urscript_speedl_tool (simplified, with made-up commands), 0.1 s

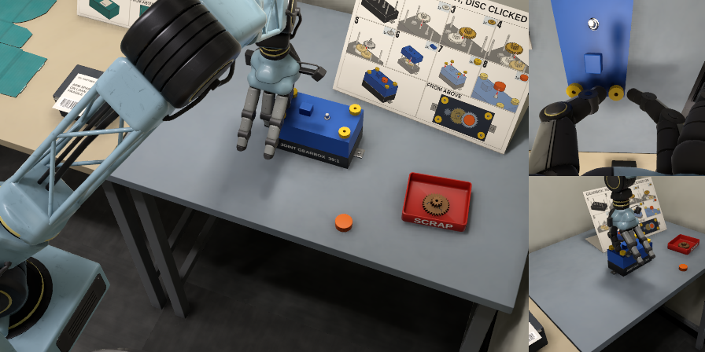R -43 1174 1038, 0 100 0, -40 0 -92, 32, tips 0 -29 176, 30 125 157, 0 26 178, -30 125 157. Base. Camera 1291, -5 80 59, 100 6 0

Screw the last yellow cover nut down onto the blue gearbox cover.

speedl(in_tool([0.000, 0.000, 0.000, 0.00, 0.00, 0.00]), a=5)
rq_move(223)
set_thumb([0.000, 0.000, 0.000])
set_index([0.000, 0.000, 0.000])
set_middle([0.000, -0.021, -0.014])
set_ring([0.000, 0.000, 0.000])
set_base([0.000, 0.000, 0.00])
